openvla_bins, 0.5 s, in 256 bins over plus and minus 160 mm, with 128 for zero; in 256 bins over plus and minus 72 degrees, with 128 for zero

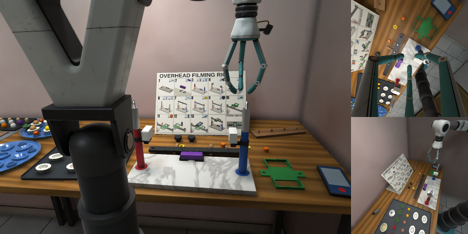R 205 -87 699, 4 94 35, -17 35 -92, 36, tips 0 -25 199, 21 12 199, -21 12 200. Base. Camera 1253, -5 -93 -35

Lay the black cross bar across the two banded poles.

129 127 131 128 128 128 55 128 128 128 128 128 128 128 128 128 128 128 128
